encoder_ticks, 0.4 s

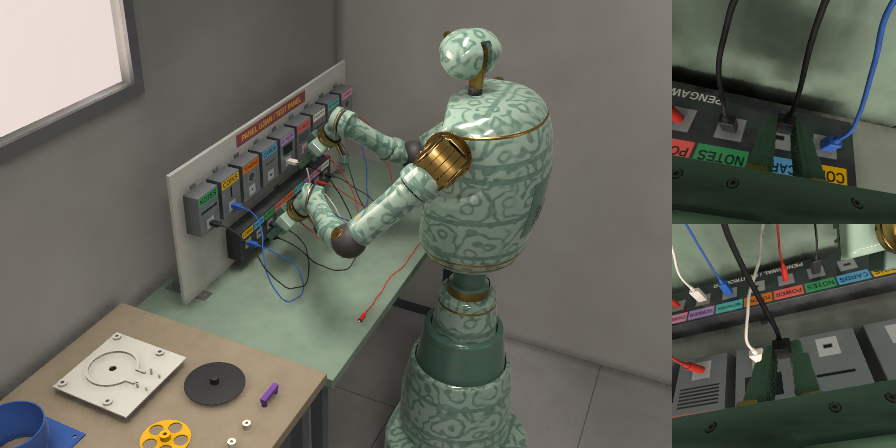R joints 47 -4 -41 95 43 -125 85, 557 -13 283, 64 -1 -77, 1 100 -1, 17. L joints 42 19 -57 80 31 -76 75, 591 129 94, 64 1 -77, 0 100 1, 17. Torso joints 422. Base. Camera -445 1789 1290, 38 -77 -51, -90 -44 0
2578,2005,1576,3127,2533,626,3015,17,2526,2267,1404,2964,2400,1188,2901,17,422,0,0,2048

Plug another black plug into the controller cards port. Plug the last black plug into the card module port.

2591,2011,1570,3102,2522,663,3003,0,2538,2257,1404,2933,2401,1206,2888,0,422,0,0,2048
